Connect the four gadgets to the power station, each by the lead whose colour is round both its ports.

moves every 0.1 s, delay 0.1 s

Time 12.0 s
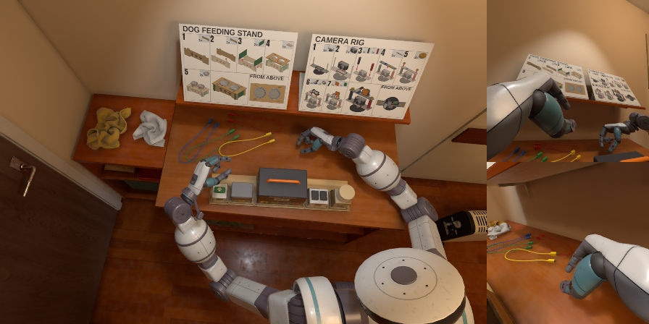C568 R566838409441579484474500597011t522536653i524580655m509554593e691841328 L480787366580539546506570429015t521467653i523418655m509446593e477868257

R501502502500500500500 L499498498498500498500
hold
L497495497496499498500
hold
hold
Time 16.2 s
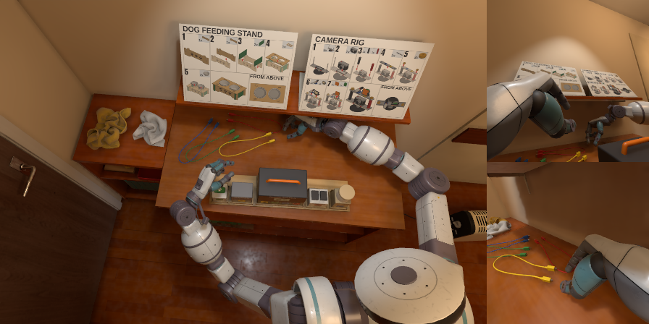C568 R552843430444580479465500594011t522536653i524580655m509554593e685804349 L483795365576539551501579438015t521467653i523418655m509446593e486874256

R472509490
R468510489500501500500e480504504
R474513490
R483514494
R494516497
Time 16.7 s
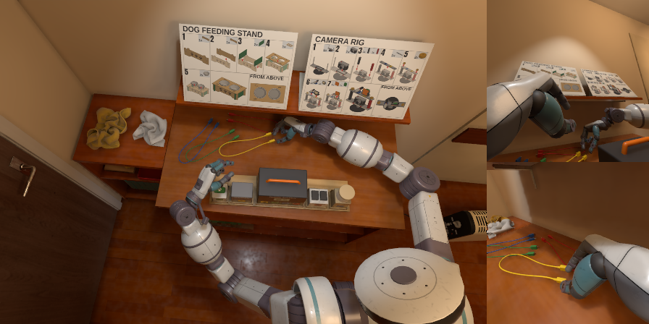C568 R539848426444580480466500594011t522536653i524580655m509554593e677807350 L482795365576539551501579438015t521467653i523418655m509446593e485874256

R498514499
R500508500
hold
R500500500
hold
hold
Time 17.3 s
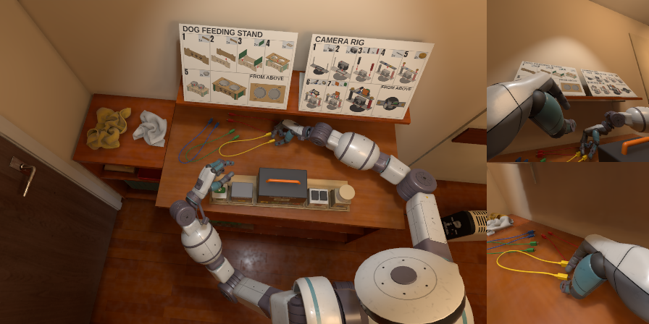C568 R538853425444580480466500594011t522536653i524580655m509554593e676810350 L482794365576539551501579438015t521467653i523418655m509446593e485874256

R500501500
R500503500
hold
hold
Rt499500500
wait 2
R500502500
R500504500
hold
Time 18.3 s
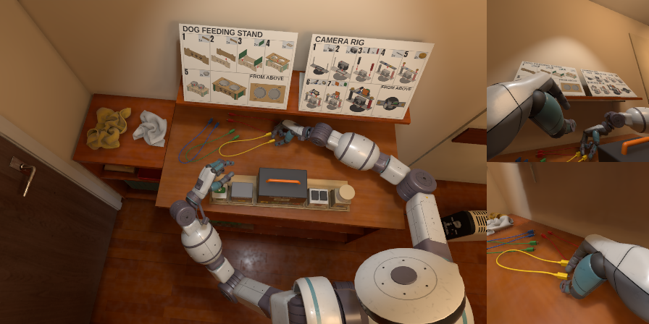C568 R538853425444580480466500594011t522536653i524580655m509554593e676810349 L483794365576539551501579438015t521467653i523418655m509446593e485874256

Rt498500501
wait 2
Rt497499500
R497503500t498504500i500495500 L501501501
R494502499t498506500i500494500 L503501501
R493502499t499507500i501494500 L505502502
Rt499507499i501494500 L506502502
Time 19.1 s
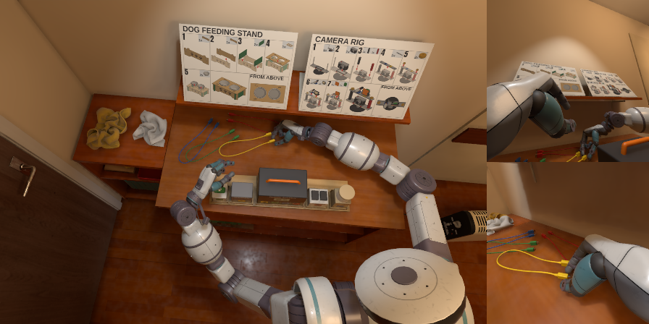C568 R538853425444580479466500594006t522539654i523576655m509554593e675810350 L483795365576539551501579438015t521467653i523418655m509446593e486874256

Rt499507499i501494500 L507503503
Rt499506499i501494499 L508503503
Rt499504498 L509503503
Rt499509497i501491497m500500497 L510503503
Rt500513495i502487495m500499496 L511503504
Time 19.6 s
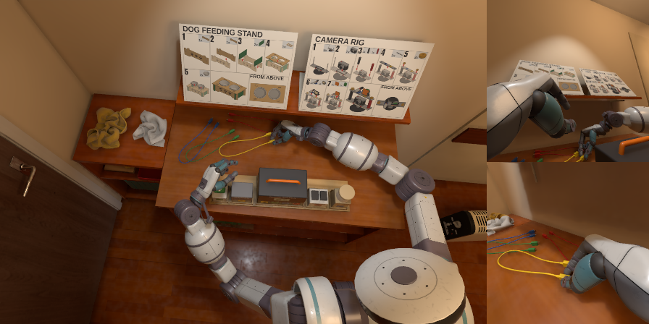C568 R536853425444580480466500594000t523544654i525571656m509554593e674810350 L487796366576539551501579438015t521467653i523418655m509446593e488875256

Rt500514495m500500496 L512503504
R501498501t500514496i502487496m500500496 L512504504
R501491500m500500496 L513504504
R502485495t501511497i502489496m500500496e506490502 L514504505
R504482485t501507498i501492497m500500496 L514503504
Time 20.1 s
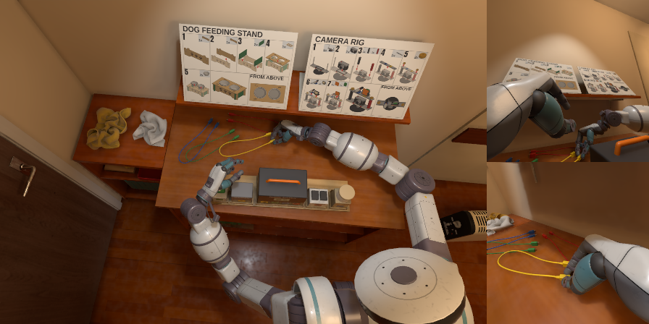C568 R537852425444580480466500594000t521545653i524571655m509554586e674810350 L493798368576540551501579438015t521467653i523418655m509446593e491877256

R507481472t502506499i501494498m500500496 L514503504
R510480459 L514504504
R510477451498501499500t502507498i501493498m500501498e528493494 L514504504e510504503
R508473448495503498500t502508497i501491497m500501498e522488497 L513503503
R500467454489505497500t501510497i501490497m500501498e507481503 L512503503
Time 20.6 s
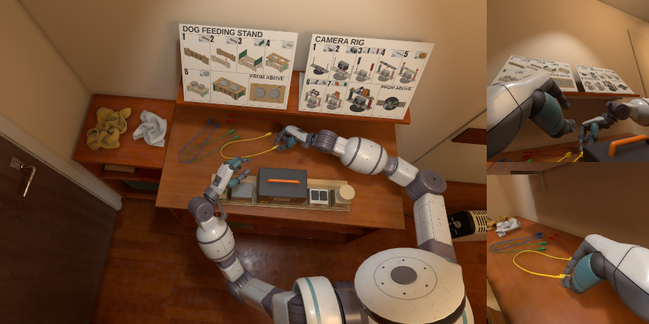C568 R540841407444580480468501595000t522545653i524571655m509555581e687805348 L501800370576540551501579438015t521467653i523418655m509446593e496879256

R490463462483508495500t502511497i502488496e488476510 L511503504
R482460471478510494500t502512497i502488496e474471515 L510503504
R479459475476511494500t502513496i502486495e468471515 L509503503
R480459478475511495500e467473513 L508503502
R480459477475512496500m500501499e467475511 L508502502
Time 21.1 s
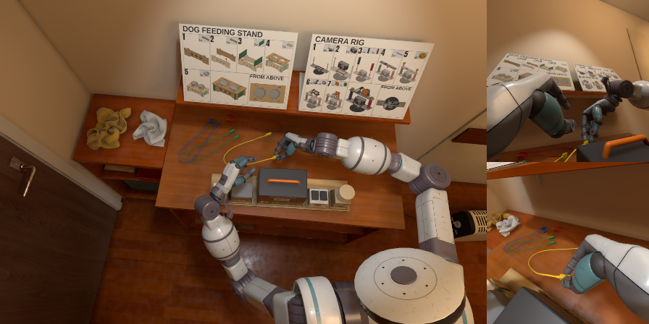C568 R535824391445576466483529594000t522545653i524571655m509555579e680796352 L506801372576540551501579438015t521467653i523418655m509446593e498880257

R482464479477511497500e470479509 L507502502
R485470483482508498500 L506502502
R490481489488505499500 L504501502
R495490495494502499500 L502500501
hold
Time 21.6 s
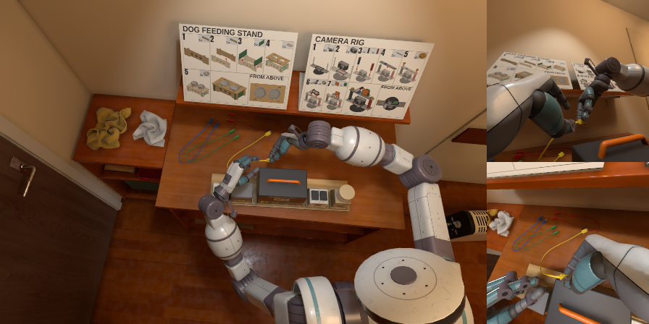C568 R527807381441564452499560580000t522545653i524571655m509556579e668787356 L509802373576540551501579438015t521467653i523418655m509446593e500881257

Rt502509497i501491497
Rt502506498i501494498
Rm500499501
L502501500
Rm500499502 L509505502502496502500
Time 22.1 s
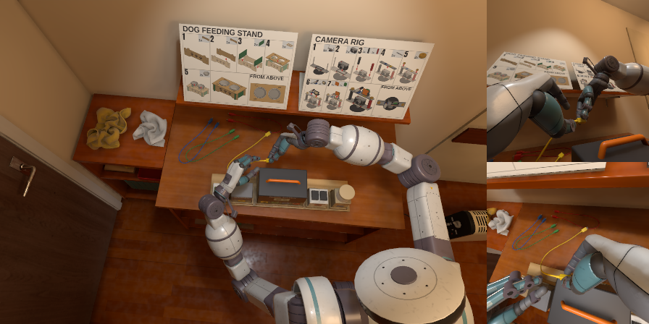C568 R527806381441564450500561579000t522544653i524571655m509556579e667786356 L509802373576540551501579438015t521467653i523418655m509446593e500881257

L517508505503493504500
L522510507503491505500
L522510509503492504500
L517509510
L512507509
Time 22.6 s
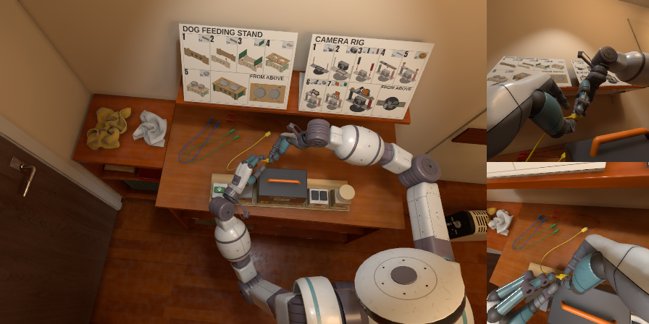C568 R527806381441564450500561579000t522544653i524571655m509555581e667786356 L518806376567541561503582442015t521467653i523418655m509446593e510885254

L505504505
hold
L500500500500500501500
hold
L500500500
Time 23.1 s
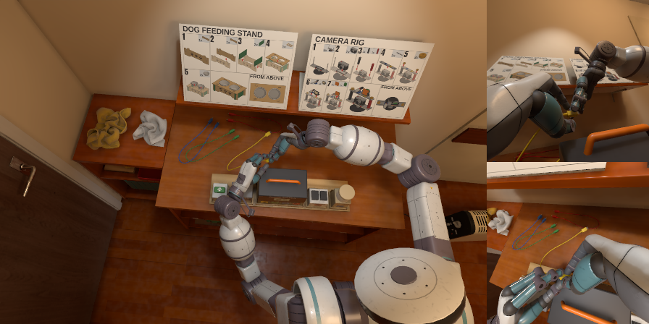C568 R527806381441564450500561579000t522544653i524571655m509555581e667786356 L520808378567542562502582442015t521467653i523418655m509446593e510885254

Lt500496500i500504500
L501501501t500495500i501505500
Li501505500
Lt500496500i501505500
Lt500497500i500505500
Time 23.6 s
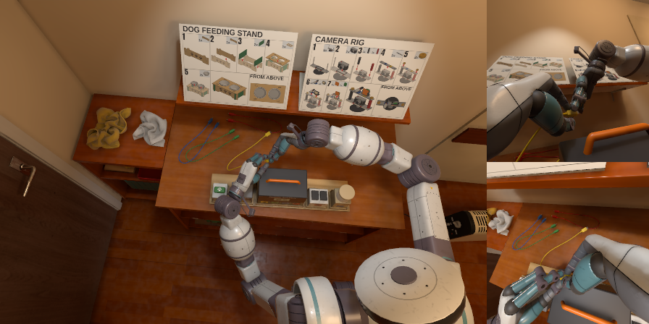C568 R527806381441564450500561579000t522544653i524571655m509555581e667786356 L520808378567542561502582442007t521462653i524423655m509446593e510885254

Lt500497500i500505500
Lt500496500i500501500
Li500499499
Lt500496500
Lt500496499i501508498m500500499
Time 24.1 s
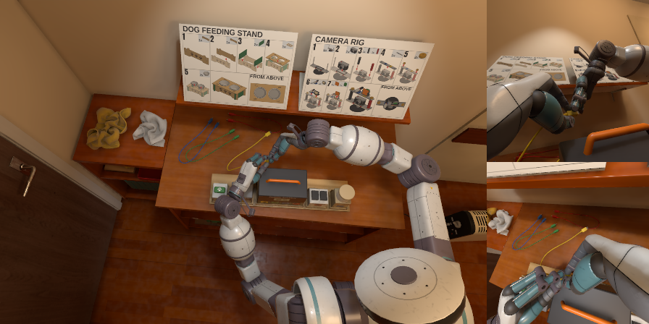C568 R527807381441564450500561579000t522544653i524571655m509555581e667786356 L520808378567542562502582442002t521458653i524425655m509446593e510885254

Lt501488496i503518495m500500496
Lt502479492i504526491
Lt503477491i505526490m500500496
Rt503508498i501492498m500500499 Lm500500496
Rt503509498i501491497 Lm500500496
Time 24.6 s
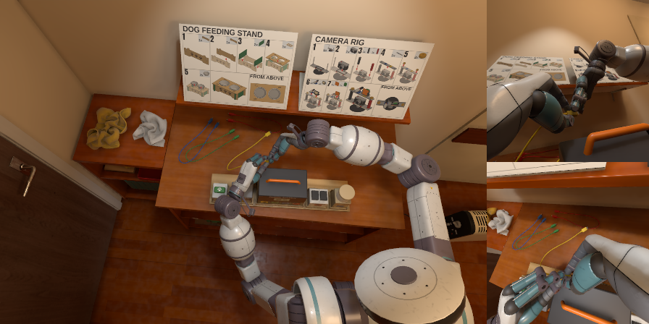C568 R527807381441564450500561579000t521544653i524571655m509555581e667786356 L520808378567542562502582442000t521455652i527427655m509446588e510885254

Rt504511497i502490497m500501499 Li500526489m500500496
Rt504513497m500501499 Lm500500496
Rt504509498i501494498 Lt507480492m500500496
Rt502505499i500495499m500499501 Lt509478492i504525490m500500496
Rt501503499i500496499m500499501
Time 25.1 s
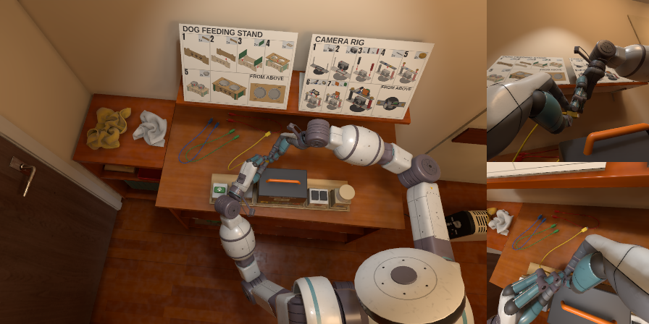C568 R527807381441564450500561579000t522546653i525570655m509556579e667786356 L520808378567542562502582442000t518455652i525428655m509445582e510885254

Rt501502500i501499500m500500501 Lm500499498
Rt501502500i500501500m500501499
Rt502502499i500502500
Rt503501499i500502500 Lt509479492i497525489
Rt503501499i500502500
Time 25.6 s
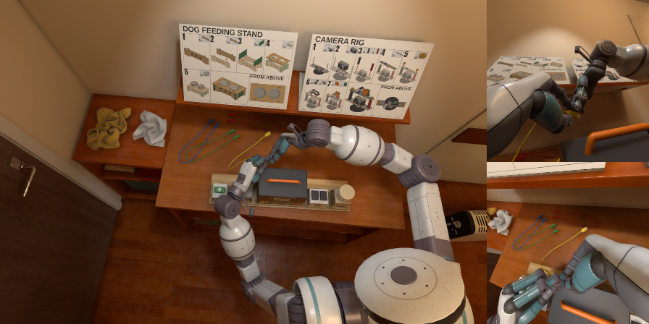C568 R527806381441564450500561579000t519543654i525570655m509556579e667786356 L520808378567542562502582442000t519454652i532429655m509444579e510885254

Rt504499499i500504500
Rt504496500i499507500m500498503 Lt510478492
Rt504492500i499509500m500499504
Rt504492500i499507500m500499509
Rt503494500i499504500m500501506
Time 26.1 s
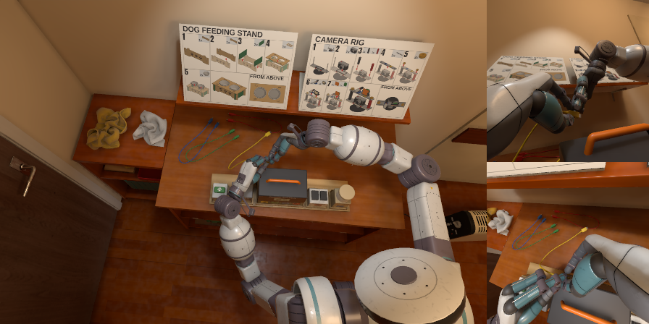C568 R527807381441564450500561579008t520538653i524577655m509555582e667786356 L520808378567542562502582442000t522455652i532429655m509444579e510885254

Rm500500504 Lt510478491i497526488
Rm500500503
Rt500501500m500500503 Lt510477491i499525489
Rt499502500m500500503 Li503522491
R502499501t498503500m500500503 Lt503475491
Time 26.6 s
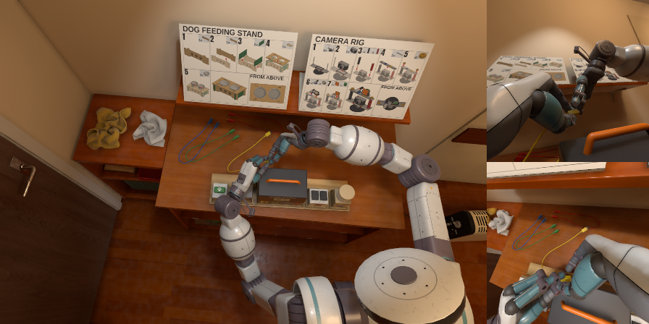C568 R527806381441564450500561579016t523532653i523581655m509555590e667786356 L520808378567542561502582442000t528457653i524429655m509444579e510885254

R503498502
R504498502
R503498502 Lt501476491
R503498502
R503497502
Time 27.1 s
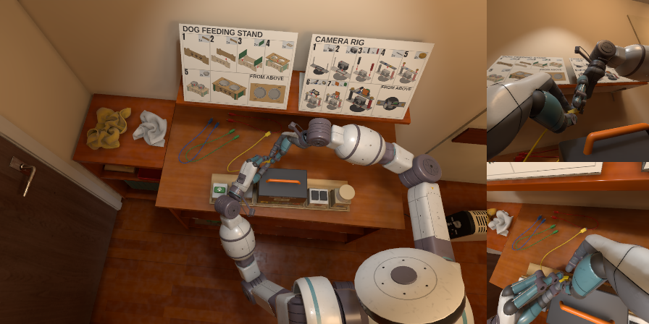C568 R528806382441564450500561579013t521535653i523581655m509555592e668786356 L520808378567542561502582442000t529456653i524428655m509444579e510885254

R504497502 Lt500476491
R504497502
R504498502 L495497498498498500500e501500500
R504497502 L489494496496495499500e496498499
R505496503 L482490493494492499500e489497498
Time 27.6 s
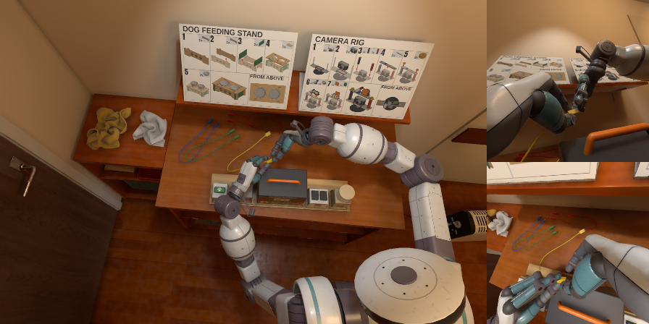C568 R530804382441564450500561579013t521535653i523581655m509555592e669786356 L519808378566542562503581442000t527456653i524428655m509444579e511885254

R507495503 L476488491492490499500e483495498
R508495504 L467482488489487499500t500477491i504524491e477492501
R508494504 L459478485486484498500e471487505
R509494505 L454475483484481496500e466484508
R510493505 L451475483484480495500e463480512
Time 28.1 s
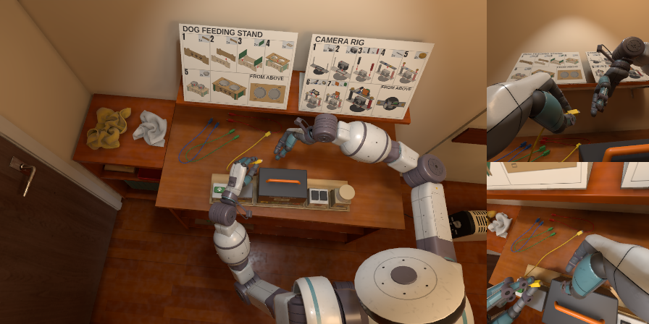C568 R533802384441564451500561579013t521535653i523581655m509555592e672785356 L505801373555552566517570431000t525456653i524428655m509444579e501882254

R511494505 L451475484484480494500e460477514
R512495504 L451475484484480494500e458473516
R512497502 L451475484485480493500
R512498501 L451474484485481492500
R510500500 L451475484486481491500
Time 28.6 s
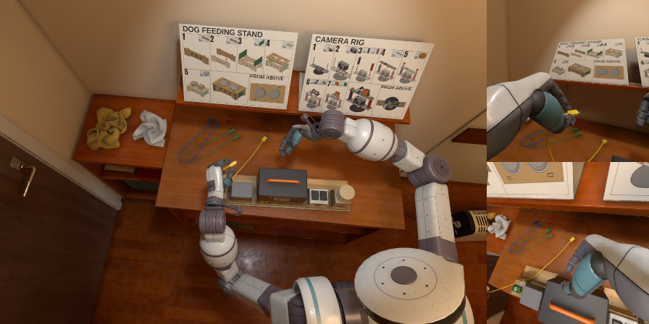C568 R539799386441564451500561579013t521535653i523581655m509555592e676783355 L479789365539564566548546426000t524456653i524428655m509444579e482870261

R509500500 L452476485487481490500
R507500499 L459480487489484491500
R506500499 L468484490492488493500e470470501
R504500499 L482492495495493497500t501478491i504525489e480481495
Le490492496
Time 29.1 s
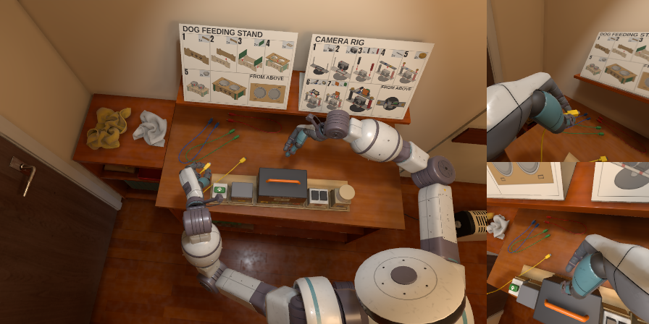C568 R543799386441564451500561579013t521535653i523581655m509555592e680784354 L457778358532572562574522436000t524456653i524428655m509444579e463853266

hold
hold
L500499500
hold
hold
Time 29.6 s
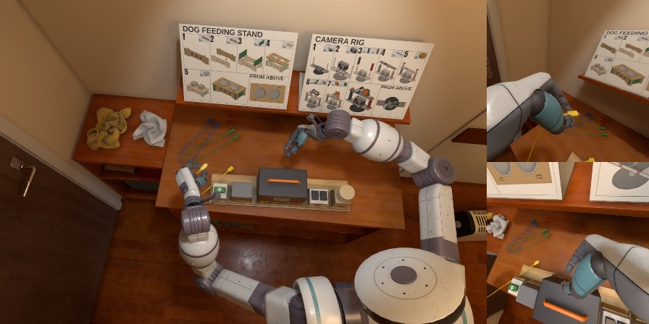C568 R544799386441564450500561579013t521535653i523581655m509555592e680784354 L455777358531573562576521438000t522457652i524429655m509444579e460851265

hold
L500500500
hold
hold
R509500498501499500500t500499500i500501500 L500498501t504476492i504523491
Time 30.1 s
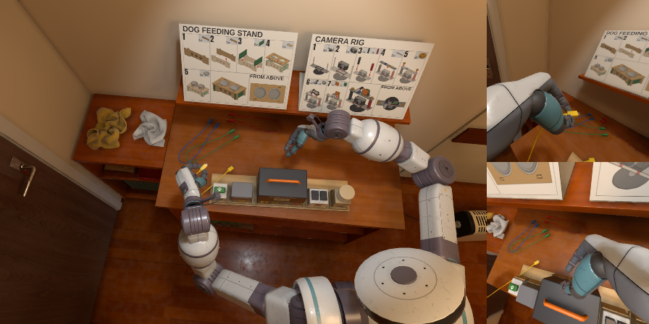C568 R544799386441564450500561579013t521535653i523581655m509555592e680784354 L455777358531573562576521438000t522457652i524429655m509444579e460851265

R520501496503498500500t500495500i499504500 L501496503
R533501495506497500500e534501490 L503492506501500501500
R541501493507495500500t500497500e540500487 L505488509
R546501492508495499500e544501484 L506484512502500502500
R547502491508494499500e544503482 L506480514503501502500
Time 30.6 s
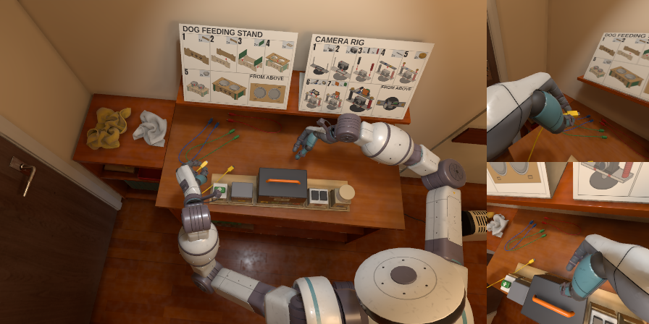C568 R555800384443567453497555583019t521530653i522585655m509555593e691785350 L456774360530572562575522438000t522456653i524428655m509444579e459848267

R547502490508494500500e545503479 L508476518503501503500
R547502491507494500500e545503477 L509471522504501503500
R547502491508495500500e543503475 L510466525505501504500
R547502491508495500500e542503473 L511463528505501504500
R547502491508494500500e543502470 L513458531505501504500
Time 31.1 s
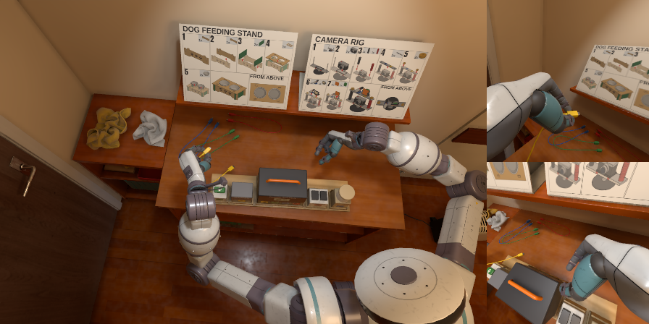C568 R579801379448574458489543590019t521531653i522585655m509555593e714786339 L460761370528570566573529438000t522456653i524428655m509444579e455839276

R548502491507494500500 L514455534506502504500
R548502491507494500500 L515450538507502505500
R547502491508495500500 L517446541508502505500
R545502491508495500500 L521444541506502504500e502454537
R544502491507495501500 L525444540505503502500
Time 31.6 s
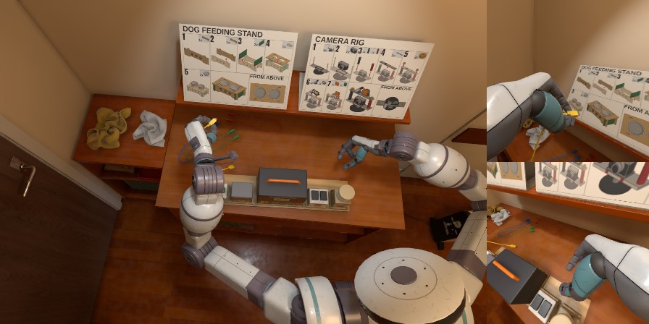C568 R603802374451580464480530593019t521531653i522585655m509555593e735788322 L467737388524566571569540439000t522456653i524428655m509444579e453819292

R544502491507495501500 L529445535502503498500
R545503491507495501500 L535448532499504494500
R546502491507495501500e534492452 L539451528496504491500e524448544
R547502491507495502500e533489449 L541456524494504490500e526447539
R547501490508495502500 L539460519493503489500e528450535
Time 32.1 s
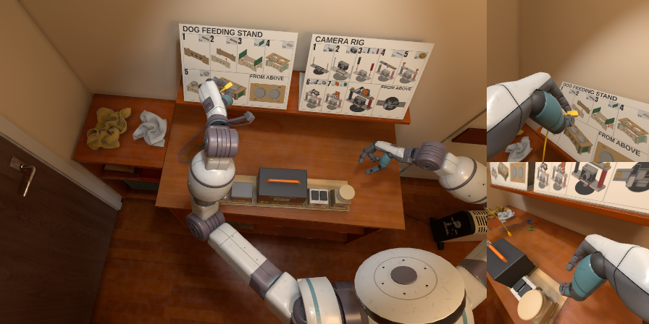C568 R626803370453583471472517594019t521531653i522585655m509555593e753786300 L483711405531565569567537435000t522456653i524428655m509444579e461794314

R548502490508495501500 L537464516492503489500
R548502491508495501500 L533469515493502490500
R548503491507495502500 L529473514494502491500
R547503490507495502500 L525477512494502493500
R547502490508495502500 L521479509495502494500
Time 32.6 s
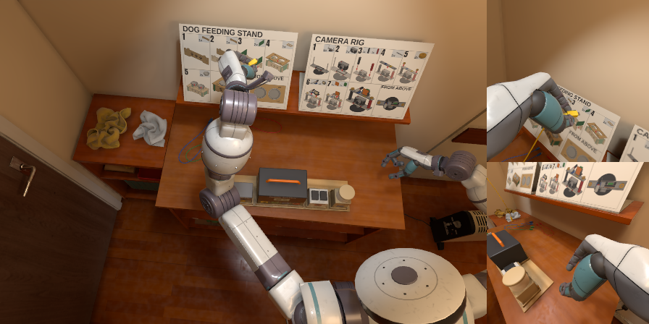C568 R650804365453586479463502593019t521531653i522585655m509555593e766779272 L501694413546567558568515428000t522456653i524428655m509444579e476771329

R547502490508495502500 L517483507496501495500
R546502491507495503500 L513487506497501496500
R539502493506496502500 L509491505498500497500
R530502495505497502500 L506495504499500498500
R518502497
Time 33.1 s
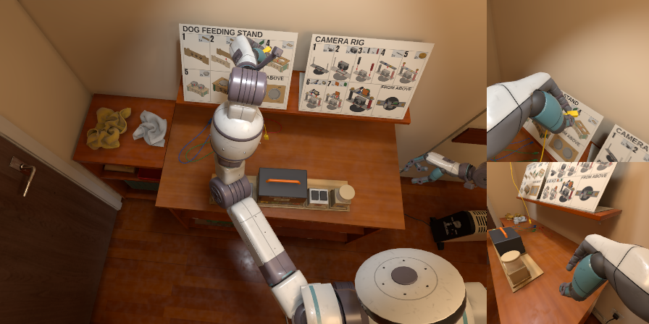C568 R673805360451586487456488589019t521531653i522585655m509555593e770767247 L510686416553566552567504426000t522456653i524428655m509444579e485760334

R508501498 L500499501
R501500499500499500500
hold
hold
hold
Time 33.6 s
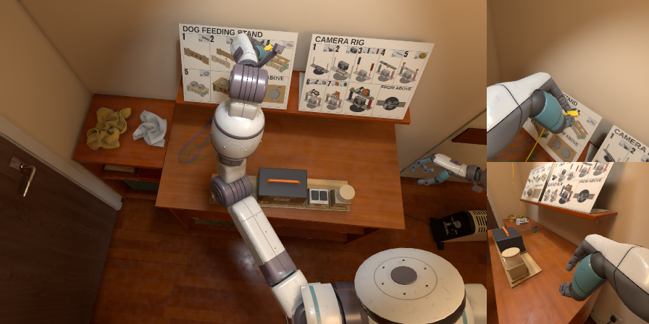C568 R677806360450586488454485588019t521531653i522585655m509555593e770765243 L510685417554566552567504426000t522456653i524428655m509444579e485760334

hold
hold
L500501500
hold
hold
